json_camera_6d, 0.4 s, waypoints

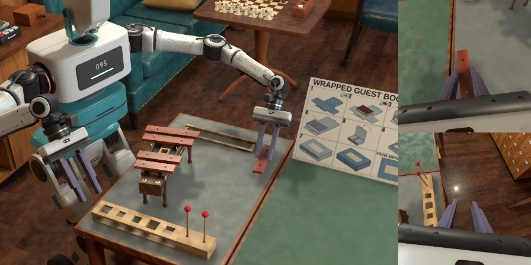R -291 162 1437, 44 90 8, -71 40 -58, 39. L 226 82 1892, -22 97 -6, -94 -19 30, 33. Base. Camera 1196, -1 -82 -57
{"right": {"position": [-0.291, 0.162, 1.437], "rotation": [0.551, -0.192, -0.812, -0.711, 0.401, -0.578], "gripper": 0.039}, "left": {"position": [0.226, 0.082, 1.892], "rotation": [-0.275, -0.125, -0.953, -0.937, -0.189, 0.295], "gripper": 0.033}, "base": [0.000, 0.000, 0.000]}

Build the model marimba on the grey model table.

{"right": {"position": [-0.291, 0.161, 1.437], "rotation": [0.551, -0.192, -0.812, -0.711, 0.401, -0.578], "gripper": 0.039}, "left": {"position": [0.226, 0.079, 1.889], "rotation": [-0.264, -0.123, -0.957, -0.940, -0.188, 0.284], "gripper": 0.023}, "base": [0.000, 0.000, 0.000]}
